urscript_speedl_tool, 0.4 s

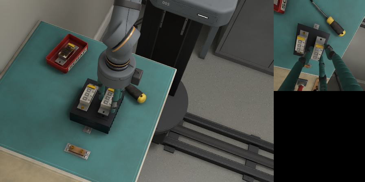R 56 974 602, 0 100 2, 75 -1 66, 47. Base. Camera 1915, 11 83 55, 99 -14 0

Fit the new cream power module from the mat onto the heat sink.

speedl(in_tool([0.001, -0.002, 0.033, 0.00, 0.00, 0.02]), a=5)
rq_move(178)
set_base([0.000, 0.000, 0.000])
